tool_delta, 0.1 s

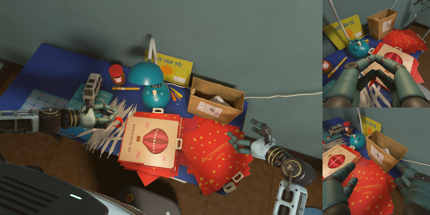R 270 751 262, -38 57 72, 88 0 47, 84, tips 19 -50 131, 19 50 131, -19 50 131, -19 -50 131. L -210 762 340, 76 56 32, 39 0 -92, 0, tips 19 2 131, 19 -6 133, -19 -7 132, -19 5 132. Camera 987, -3 90 44, 100 3 0

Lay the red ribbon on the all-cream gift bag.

R500500500500500500501t500500500i500500500m500500500r500500500 L528543539503499499500t500468474i500547455m500545459r500457458
